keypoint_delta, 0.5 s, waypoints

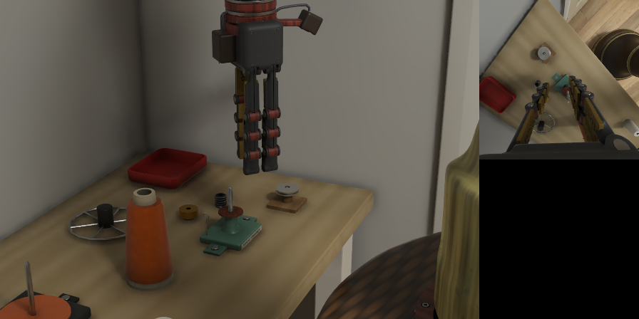R 11 387 983, 0 100 1, 36 1 -93, 42. Base. Camera 496, -1 38 93, 100 1 0

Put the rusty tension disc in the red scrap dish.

R471539465499501498499501498
